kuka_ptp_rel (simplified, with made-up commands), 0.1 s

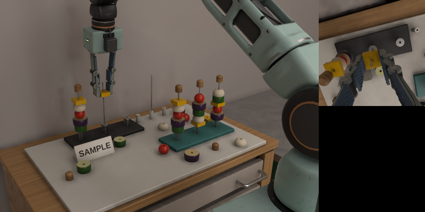R joints -7 48 1 59 0 66 3, 692 79 170, 12 1 -99, 8 -100 -1, 29. Torso joints 435. Base. Camera -242 476 517, 78 -50 -37, -54 -84 0

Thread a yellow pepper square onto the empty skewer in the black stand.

PTP_REL {A1 0.00, A2 0.92, A3 0.00, A4 1.16, A5 -0.01, A6 -2.09, A7 0.01}
GRIP(24.8)
